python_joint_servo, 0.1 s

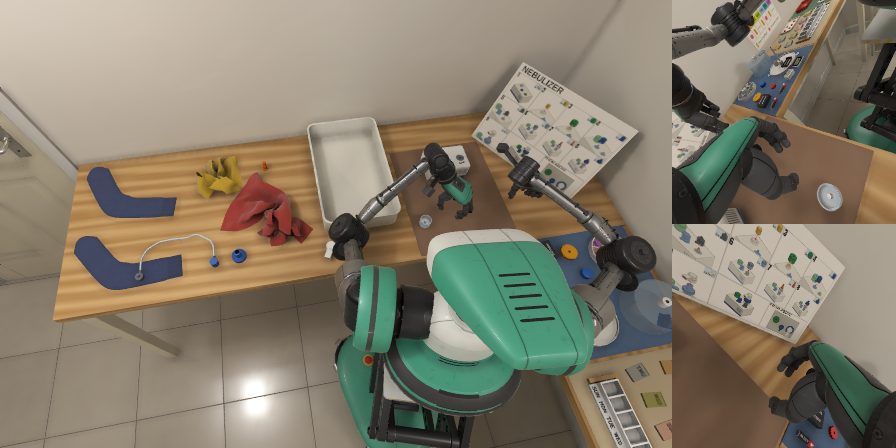R joints 93 49 -75 109 53 -115 106, 527 -243 992, 1 1 -100, 53 -85 0, 39, tips 15 20 124, 24 73 125, 7 74 125, -10 40 66, -22 39 60. L joints 66 16 -42 96 85 -100 -41, 438 -27 982, 0 1 -100, 32 95 1, 40, tips 15 -19 124, 24 -74 125, 6 -74 126, -10 -40 66, -22 -39 60. Torso joints 220. Base. Camera -201 269 1997, 47 5 -88, 12 -99 1
right.servo_j([1.622, 0.857, -1.304, 1.899, 0.933, -2.006, 1.848])
right.gripper.move(0.039)
right.move_thumb(0.015, 0.020, 0.124)
right.move_index(0.024, 0.073, 0.125)
right.move_middle(0.007, 0.074, 0.125)
right.move_ring(-0.010, 0.040, 0.066)
right.move_little(-0.022, 0.039, 0.060)
left.servo_j([1.160, 0.271, -0.736, 1.672, 1.481, -1.751, -0.724])
left.gripper.move(0.040)
left.move_thumb(0.015, -0.019, 0.124)
left.move_index(0.024, -0.074, 0.125)
left.move_middle(0.006, -0.074, 0.126)
left.move_ring(-0.010, -0.040, 0.066)
left.move_little(-0.022, -0.039, 0.060)
torso.move(0.220)
base.move(0.000, 0.000, 0.000)

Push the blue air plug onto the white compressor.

right.servo_j([1.623, 0.854, -1.305, 1.899, 0.933, -2.010, 1.850])
right.move_little(-0.021, 0.039, 0.060)
left.servo_j([1.158, 0.275, -0.733, 1.675, 1.482, -1.751, -0.724])
left.gripper.move(0.039)
left.move_little(-0.021, -0.039, 0.060)
base.move(-0.002, 0.007, 0.000)
